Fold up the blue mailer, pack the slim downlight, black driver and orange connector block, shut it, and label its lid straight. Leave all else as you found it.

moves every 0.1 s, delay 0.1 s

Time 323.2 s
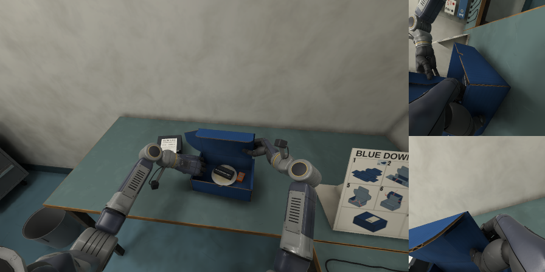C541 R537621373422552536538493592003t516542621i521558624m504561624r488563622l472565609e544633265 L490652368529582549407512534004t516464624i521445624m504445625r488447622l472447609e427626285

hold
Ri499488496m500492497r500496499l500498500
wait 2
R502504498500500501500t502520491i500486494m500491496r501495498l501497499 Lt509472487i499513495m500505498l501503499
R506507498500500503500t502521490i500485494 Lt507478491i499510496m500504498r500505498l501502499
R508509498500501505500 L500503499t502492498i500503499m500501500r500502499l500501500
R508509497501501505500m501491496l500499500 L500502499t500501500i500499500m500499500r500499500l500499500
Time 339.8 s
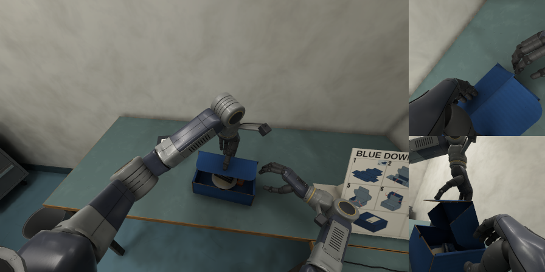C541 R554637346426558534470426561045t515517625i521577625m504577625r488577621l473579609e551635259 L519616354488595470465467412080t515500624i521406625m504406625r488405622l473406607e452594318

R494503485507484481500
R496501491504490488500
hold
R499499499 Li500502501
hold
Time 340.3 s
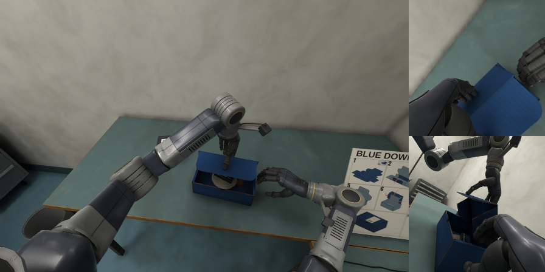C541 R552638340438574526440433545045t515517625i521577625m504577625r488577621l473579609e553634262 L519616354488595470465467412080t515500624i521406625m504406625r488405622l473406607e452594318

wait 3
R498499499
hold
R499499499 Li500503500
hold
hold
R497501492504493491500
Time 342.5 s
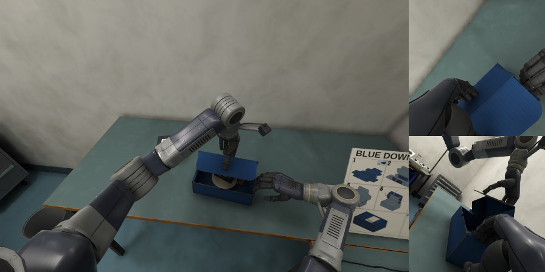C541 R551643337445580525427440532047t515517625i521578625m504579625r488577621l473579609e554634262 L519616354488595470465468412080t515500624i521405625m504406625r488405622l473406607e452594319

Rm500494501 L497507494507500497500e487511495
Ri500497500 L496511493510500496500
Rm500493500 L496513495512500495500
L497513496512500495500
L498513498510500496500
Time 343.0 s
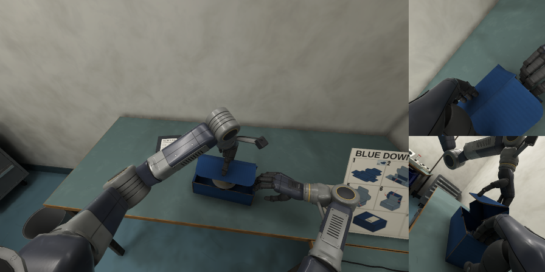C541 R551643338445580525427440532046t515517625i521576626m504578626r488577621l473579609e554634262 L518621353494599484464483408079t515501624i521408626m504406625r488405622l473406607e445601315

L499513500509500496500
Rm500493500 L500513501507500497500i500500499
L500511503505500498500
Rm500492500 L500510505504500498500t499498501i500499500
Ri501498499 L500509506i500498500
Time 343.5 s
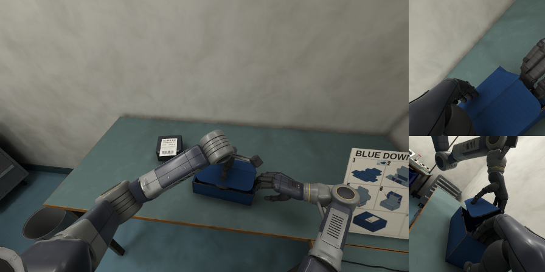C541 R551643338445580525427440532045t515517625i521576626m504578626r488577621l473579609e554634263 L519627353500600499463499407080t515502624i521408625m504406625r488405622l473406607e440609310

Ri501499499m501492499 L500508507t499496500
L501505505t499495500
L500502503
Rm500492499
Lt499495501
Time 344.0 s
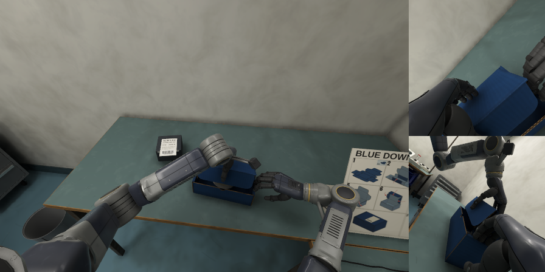C541 R551643338445580525427440532045t515517625i522576625m504578626r488577621l473579609e554634263 L519630355501600501463501407081t515502624i521406625m504406625r488405622l473406607e440610308

L499501500501500500500
Ri499501501m500491499 L499504497505500499500t499495501
L499507495508499497500
L499509495508500496500
L499509495507500497500e490511488
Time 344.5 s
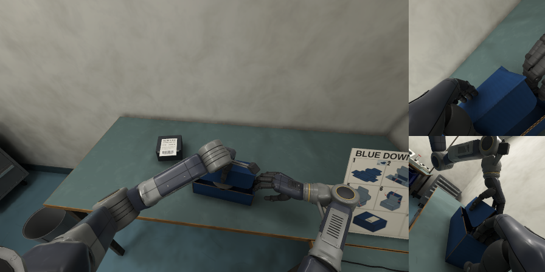C541 R551643338445580525427440532045t515517625i521576625m504578625r488577621l473579609e554634263 L519631355502600507464508407080t514501624i521406625m504406625r488405622l473406607e438613306

L499507494505500498500t500496500
L499506493504500498500
L499505492i500503501
L498504490m501503500
Rm500490499 L497505484501501500500i500506502m501505501
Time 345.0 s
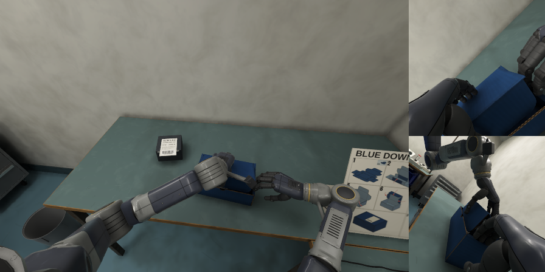C541 R551643338445580525427440532045t515517625i521577626m504578625r488577621l473579609e554634262 L518634352507598517465518408082t514499624i521402625m504402625r488405622l473406607e435618300

L495507478503501499500m501507501
L495509478503500499500t501501500i499507501
Ri500500499m500490498 L496511481t500503500m500506500
L497513483499500500500i500507500m500508500
L497511487t500502500e495506488
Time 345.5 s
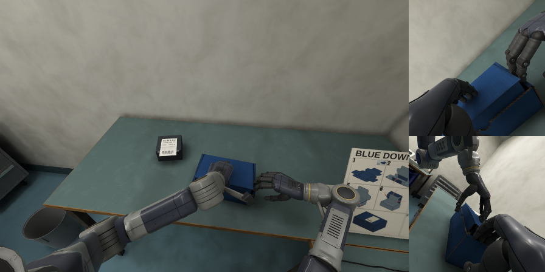C541 R551643338445580525427440532045t515517625i521576625m504577626r488577621l473579609e554634263 L516637344508597521465523409077t515498624i520407626m504405625r488405622l473406607e432624291

L498509490
Ri500500501 L499507492i500498500
L499506495i500496500
R499505499 L499504497m500502500
R499500499
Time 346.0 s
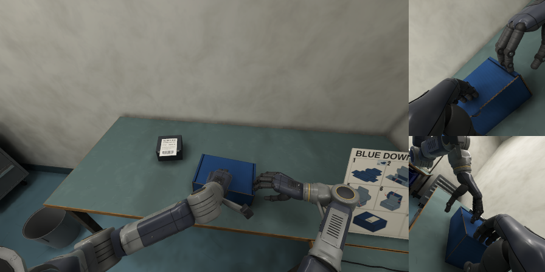C541 R551643338445580525427440532045t515517625i521577626m504577625r488577621l473579609e554634263 L515642339509597522465523409078t515500624i521408626m504407625r488405622l473406607e430627286

R501494499 Lm500503501
R509487497 L500497499
R518481494m500501501 L500490499
R526480492500500500500m500507502 L500478499
R529483492m500508501e520495510 L499471499m500498500
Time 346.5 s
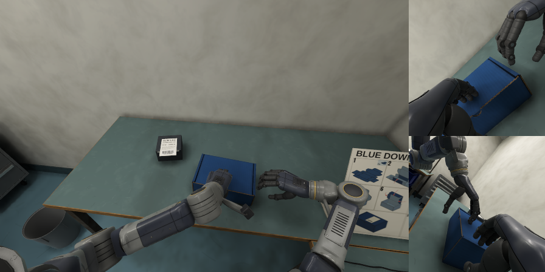C541 R554638336446581524426441533041t515516625i521576626m504569624r488577621l473579609e555633265 L515640338508597521465523409078t515500624i521407626m504408626r488405622l473406607e431627286

R519490494e517497503 L500480499
L500493499
hold
hold
hold
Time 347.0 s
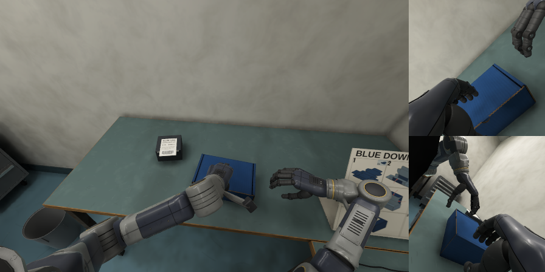C541 R562633334446581524426441533045t515517625i521576626m504576625r488577621l473579609e560632267 L515632338508597521465522409078t515500624i521407626m504407626r488405622l473406607e432624291

hold
L499500500
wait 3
Lt500501500i500499500m500500499
Lt500503500i498496500m500513497r500508500l500501500
Lt500507499i496492499m500536483r500533491l502519503
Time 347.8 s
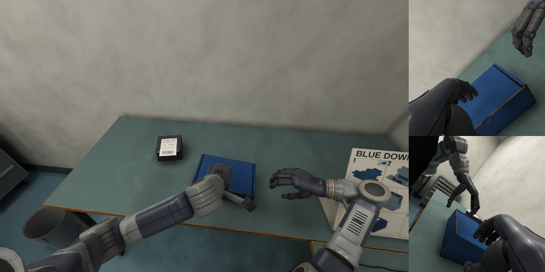C541 R562633334446581524426441533045t515517625i521576626m504576625r488577621l473579609e561632267 L515632338508597521465522409079t515501624i521406626m504407625r488405622l473406607e432624291

Lt500510499i495490498m501544464r502551468l506546491
Lt500509499i496492498m502534458r502542451l507553465
Li498496499m502515470r502520457l503532453
Lm501504487r501504480l501509466
Lm500501494l500499485
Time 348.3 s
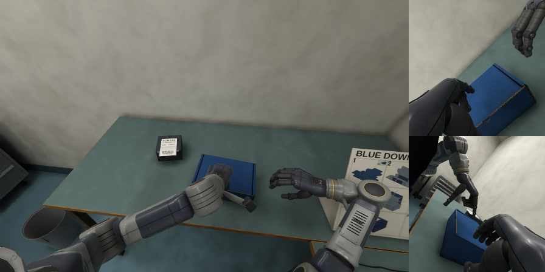C541 R562633334446581524426441533045t515517625i521576626m504576625r488577621l473579609e561632267 L515632338508597521465522409072t515512623i515394624m506456580r490460571l479463570e432624291

Lm500500495r500500498l500498495
L490499504498497494500t501488502i500508502r500500496l500499496
L474498513493492482500t501484502i500511502e480513468
L463496519490489474500t500485501i500512501e479518453
L460496520490487471500t500490500i500511500r500500499e488518450
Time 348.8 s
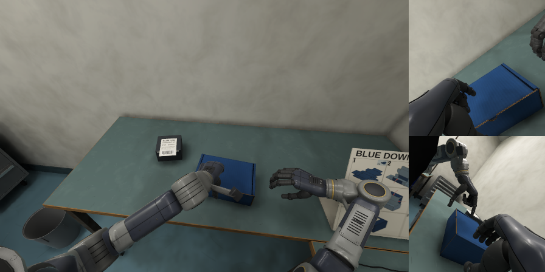C541 R562634334446581524426441533045t515517625i521576626m504576625r488577621l473579609e560632267 L508632342524596515476521405054t516499625i515404626m506456574r490460567l478461560e428627284

L461496519490487471500t500491499i500510499e497515454
L462497520490487472500t500488500i500511500
L462498520489486472500t500489500i500512500
L463499519489486473500t500490500i500512500
L467502515487486475500t500491500i500512500
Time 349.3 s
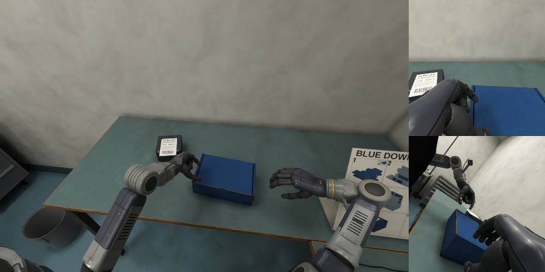C541 R562633334446581524426441533045t515517625i521576626m504576625r488577621l473579609e561632267 L489629353568572511510505401029t515484625i515422625m506456574r490460566l478461560e427634261

L474506511484484477500t500491500i500511500
L479508508481483479500t500492500i500505500
L480509507480483481500t500496500i500505500
L480509506480483481500t500497499i500505499
L480509506480483480500t501486495i502517495m500500498r500500498l501500498
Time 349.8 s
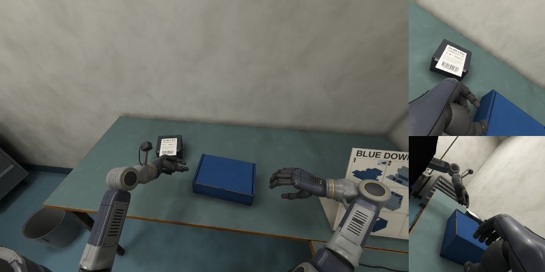C541 R562633334446581524426441533045t515517625i521576626m504576625r488577621l473579609e561632267 L477631359588545516532469411013t515473625i516433626m506457574r490460566l478461560e431636257

L481509506481483480500t500494498i500506498m500499500r500500499l501500499e497499501
L481509506481483481500t501487497i502510497m500500498r500500497l501500498
L481509506480483481500t499507503i498490503m500500502r500500501l500500501
L481508506480483480500
L481508506481483480500
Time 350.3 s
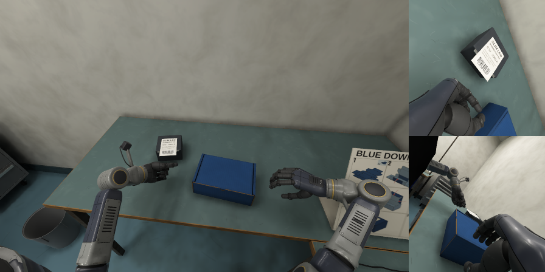C541 R562633334446581524426441533045t515517625i521576626m504576625r488577621l473579609e561632267 L465636364592517536535423447001t516465623i516441624m506456573r490460565l479461559e431636257

L482507506481483480500
L482507505480483480500i500499500
L482507505480483480500t500501500
L488509507482485482500
L496511512486488486500
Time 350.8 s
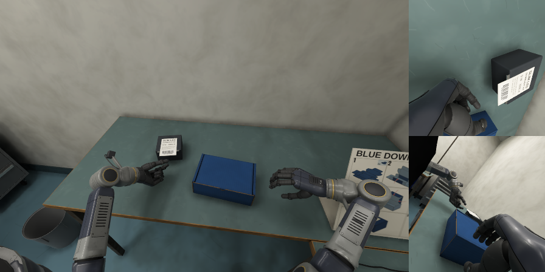C541 R562633334446581524426441533045t515517625i521576626m504576625r488577621l473579609e561632267 L455640368579501562511401488010t515471625i515435625m506456575r490460566l479461560e430635259

L500509511491492491500
L500504505496496496500
hold
L500499498
hold
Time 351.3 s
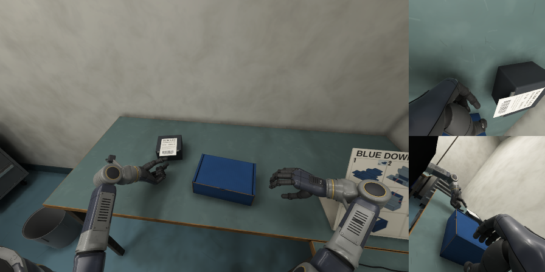C541 R562633334446581524426441533045t515517625i521576626m504576625r488577621l473579609e561632267 L454643372572500569500400500010t515471625i515435625m506456575r490460566l479461560e429634262

L500500506
L499500519e484492518
L498500525t500499500i500501500
L497500523
L498499516t500496499i500502500m500500499
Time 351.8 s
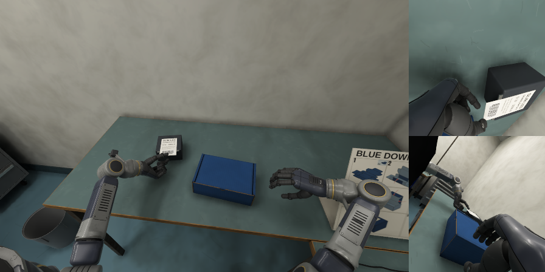C541 R562633334446581524426441533045t515517625i521576626m504576625r488577621l473579609e561632267 L454643379572500569500400500010t515471625i515435625m506456575r490460566l479461560e424632267

L499499509t501492498i501506498m500500498r500500498l500500499
L499499504t500499500i500501500m500500499r500499500l501500500
Lm500500501
L500499499i499497501m500500501r500500501l500500501
Lt500497500i500502500
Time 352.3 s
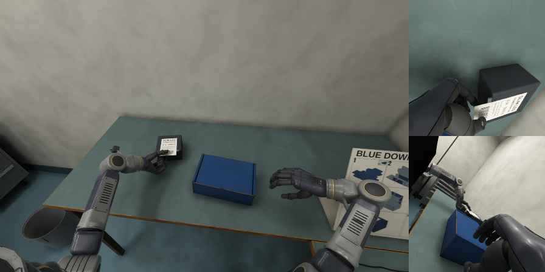C541 R562633334446581524426441533045t515517625i521576626m504576625r488577621l473579609e561632267 L453643385572500569500400500005t515468624i516438625m506456574r490459566l479461559e421630272

Lt500495500i500504500
Lt500495500
Lt500496500i501504500
Lt500496500i501504500
Lt500496500i501504500
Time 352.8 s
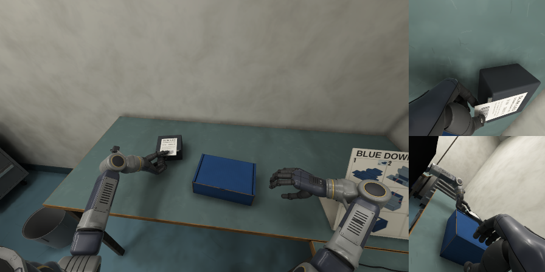C541 R562633334446581524426441533045t515517625i521576626m504576625r488577621l473579609e561632267 L453643385572500569500400500000t515463624i516442625m506456574r490460566l478461560e422630272

Lt500496500i500504500
Lt500501500i500504500
Li500504500
Lt500495498i500502499l501500499
L500499499t500489497i501506497m500500498r500500498l501500498
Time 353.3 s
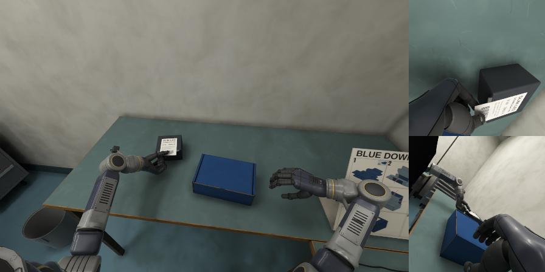C541 R563633334446581524426441533045t515517625i521576626m504576625r488577621l473579609e561632267 L453643385572500569500400500000t515462625i516448626m506456574r490460566l478461560e422630272

L500497499t501484495i502511495m500500497r500500497l501500497
L500494498t501484495i502512495m500500497r500500497
L500490496t501486495m500500497r500500497l501500497
L500485495m500500497r500500497
L500481492t501488495m500500497r500500497l500500498
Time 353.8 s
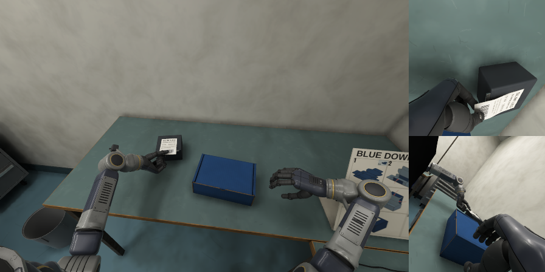C541 R563633334446581524426441533045t515517625i521576626m504576625r488577621l473579609e561632267 L454640384572500569500400500000t515458624i517447625m506456570r490460562l479461556e421630272

L500478491m500500497r500500497l500500498
L501477491
L501478492m500500497r500499497l500499498
L501487495
L500495498m500500497l500499498
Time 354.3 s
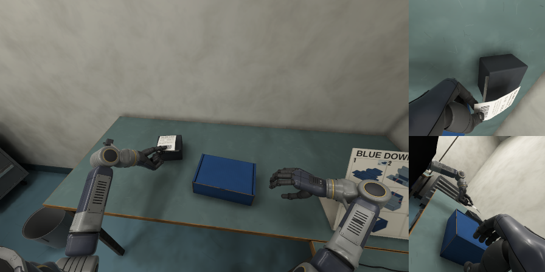C541 R562633334446581524426441533045t515517625i521576626m504576625r488577621l473579609e561632267 L454629380572500569500400500000t515458624i517448625m506456566r491460558l479460553e421629272

hold
Lm500499498r499499499l500499499
L500500499
hold
Lr500498499e496498500
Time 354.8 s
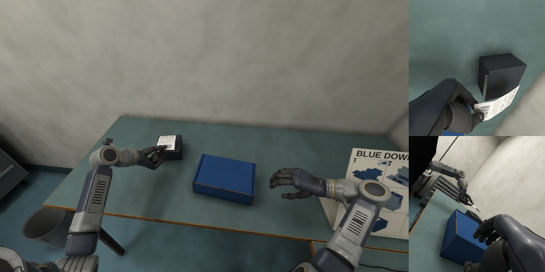C541 R563633334446581524426441533045t515517625i521576626m504576625r488577621l473579609e561632267 L454629380572500569500400500000t515458624i517448625m507455563r490459557l478459551e420629272

L501499498
hold
hold
hold
R492497510501500495500t500506500i500494500m500495500r500495500l500495500e504499501 L518497491498503500500
R485495520501500490500e504498504 L536495483495506500500
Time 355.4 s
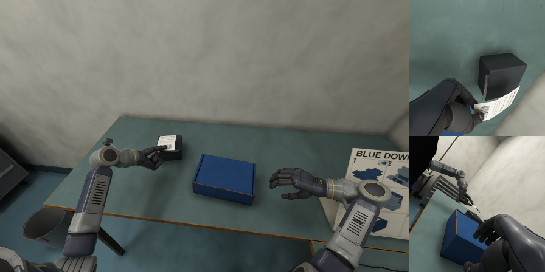C541 R563633334446581524426441533045t515517625i521576626m504576625r488577621l473579609e561632267 L454629380572500569500400500000t515458624i517448625m507455563r490457556l478459551e420629271

R483495523501500489500l500495500e502496508 L543495480494508501500
R482495524501500489500t500505499i500496499m500499500r500498500 L543495480495508501500
R481494524502501489500t501514497i500492498m500497499 L543494480495508500500
R481494523502501489500t499500500i500501500m500499500 L543495479494508500500
R482495522502500488500t500497501i500503501 L542494479495508500500
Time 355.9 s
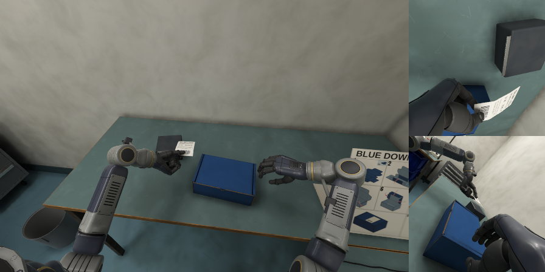C541 R555632346462589525417455532031t515524624i521569625m504572625r488572621l473574609e561630271 L474627371580506560501400508000t515458624i517448625m507455563r490457556l478459551e422629274

R482495523501500488500 L542494480495507501500e502495514
R482495523501500489500 L542495480495507501500e502494517
R482495523502501489500t500499500 L542495480495508500500e505494518
R482495523502501489500 L543497482495507500500e508494518
R482495523502500489500 L543501484496506500500e511494517
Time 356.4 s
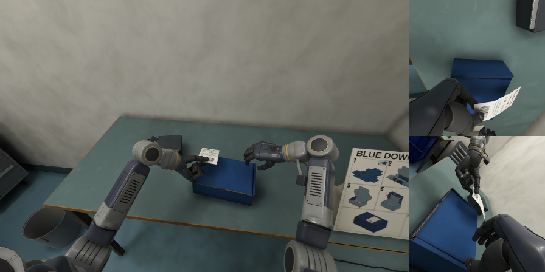C541 R544629360484595528408476532032t515524625i521570626m504571625r488571621l473574609e560626279 L501624359588513545504402519000t515458624i517448625m507455563r490457556l478459551e425627281

R482496523502500489500 L543508487e513497512
R483496521502500490500 L540513491499501500500
R489497512501500494500 L524509494
L507502498
L500500499
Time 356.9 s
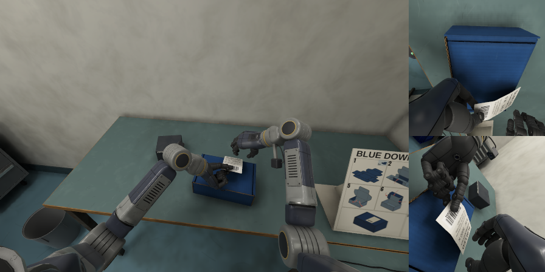C541 R536628372502595530405492531032t515523624i521570626m504571625r488571621l473574609e558620287 L521628353590515540506403523000t515458624i517448625m507455563r490457556l478459551e431626287

hold
hold
hold
R501499499
hold
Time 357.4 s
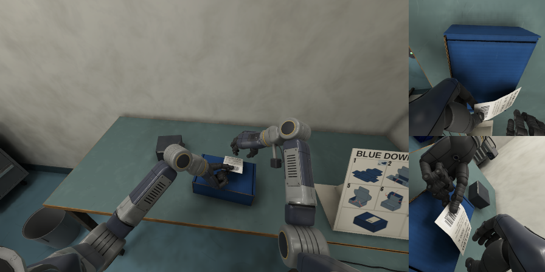C541 R536627372502595530405492531032t515523624i521570626m504571625r488571621l473574609e558620287 L522628353590515540506403523000t515458624i517448625m507455563r490457556l478459551e431626287

R501499499
hold
hold
hold
R491504496 L499503498498500500500
R481509494 L499506498497500500500
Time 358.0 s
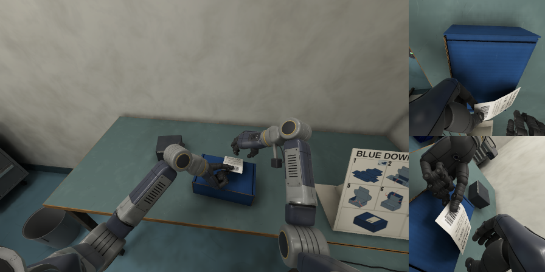C541 R537627372501595530405492531032t515523624i521570626m504571625r488571621l473574609e558620287 L521628353590515540506403523000t515458624i517448625m507455563r490457556l478459551e431626287

R478512494 L499506498498500500500
R480511495 L499504498
R487512495 L500502499
R495513496
R500513497
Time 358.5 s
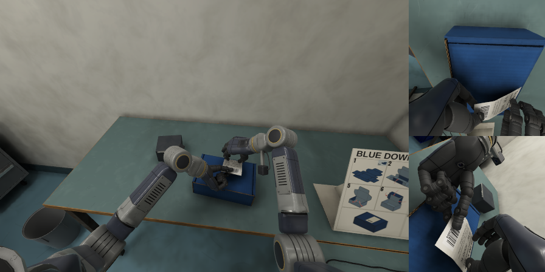C541 R527634369502595530405492531032t515523624i521570626m504571625r488571621l473574609e555624283 L521631352590516539506404526000t515458624i517448625m507455563r490457556l478459551e431627286

R500510497 L500500499
R500506498
R500504499 Lt502490497i502510496
Rt501499500 Lt500497499i500503499
Lt500501500i500499500
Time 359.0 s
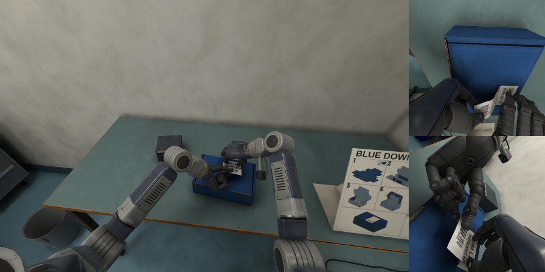C541 R527637369502595530405492531031t514524624i521570626m504571625r488571621l473574609e554625281 L521631353590516539506404526000t515458624i517448625m507455563r490457556l478459551e431627286

Lt500502500i500498500
Rt502498501 Lt500503500i500496500
Lt500504500i500495500
Lt500507500i499492500m500502503r500502503l500500503
Li498492500m500501504r500502506l500501503
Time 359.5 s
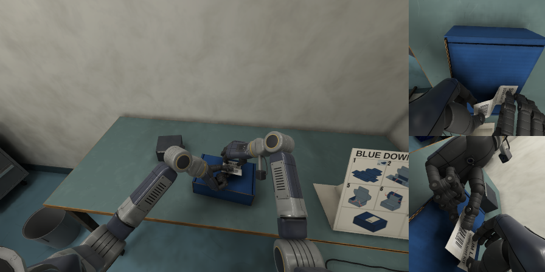C541 R527637369502595530405492531032t514524624i521570626m504571625r488571621l473574609e554625281 L521631353590516539506404526000t515462624i517444625m507455563r490457556l478459551e431627287

Rt503498501 Lt500505500i498493500m500501508r500501504l501502506
Li499495500r500500502
Lm500500503r500500502l500500503
Lm500500502l500500502
Rt503498500 L500499498i500500501m500500502r500500502l500500502
